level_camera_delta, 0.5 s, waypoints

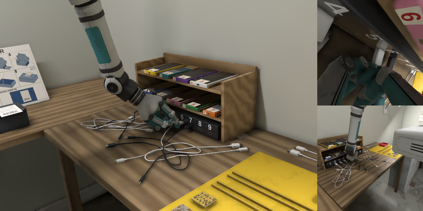R 23 444 1003, 73 68 -3, 23 -29 -93, 1, tips 0 -2 137, -21 7 90, 4 11 148, 11 4 117, 9 -7 116. Base. Camera 459, -2 34 94, 100 7 0

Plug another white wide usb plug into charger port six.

R500499499500500500505t500493502i501499503m505501500r499496497l503504495 B500500500
